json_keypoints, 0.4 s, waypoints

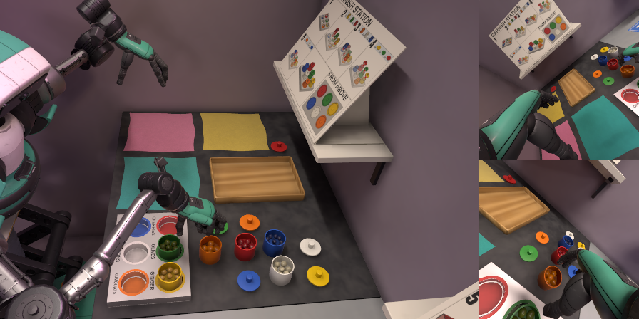R 570 -128 891, -1 1 -100, 99 13 0, 82, tips 14 -2 124, 24 95 125, 7 95 125, -10 40 66, -21 39 59. L 417 202 1138, 0 1 -100, -100 -1 0, 96, tips 15 12 123, 21 -106 124, 4 -106 125, -13 -107 122, -28 -104 102. Base. Camera 522 -800 1694, 15 76 -64, 99 -12 10
{"right": {"points": [570.8, -128.7, 1010.8, 519.7, -134.7, 891.0, 620.7, -121.4, 890.6], "thumb": [14.5, -2.0, 124.3], "index": [23.5, 94.9, 125.4], "middle": [6.6, 95.0, 125.2], "ring": [-9.8, 40.1, 65.8], "little": [-21.1, 39.4, 59.3]}, "left": {"points": [417.3, 201.4, 1258.0, 359.2, 201.6, 1138.1, 475.2, 202.8, 1138.0], "thumb": [15.1, 12.0, 123.1], "index": [21.1, -105.7, 124.2], "middle": [4.0, -106.2, 125.3], "ring": [-12.5, -106.9, 121.5], "little": [-28.1, -104.4, 102.2]}, "base": [0.0, 0.0, 0.000]}

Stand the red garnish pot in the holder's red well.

{"right": {"points": [645.5, -127.4, 1006.2, 597.4, -111.2, 886.3, 693.2, -144.1, 886.2], "thumb": [14.5, -1.9, 124.3], "index": [23.5, 94.2, 125.3], "middle": [6.5, 94.4, 125.2], "ring": [-9.9, 40.6, 64.9], "little": [-21.7, 39.4, 58.9]}, "left": {"points": [417.4, 201.4, 1258.0, 359.2, 201.6, 1138.1, 475.2, 202.6, 1138.0]}, "base": [-0.1, 0.0, 0.000]}
